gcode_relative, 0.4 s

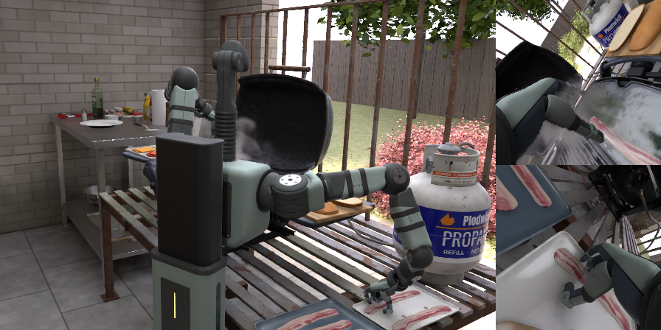R 317 -399 2, 0 0 -100, 38 93 0, 31, tips 13 10 91, 13 70 91, 5 37 62, -8 34 55. L 443 300 442, 14 -11 -98, -75 64 -18, 81, tips 13 10 103, 18 -89 104, 3 -89 105, -11 -90 102. Base. Camera -998 -788 772, 81 54 -24, 56 -83 2

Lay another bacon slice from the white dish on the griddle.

T1 G91 G1 X12.7 Y-5.1 Z-0.2 A0.0 B0.0 C0.0 S31.1
T1 M100 (index) 0.0 -1.1 1.0
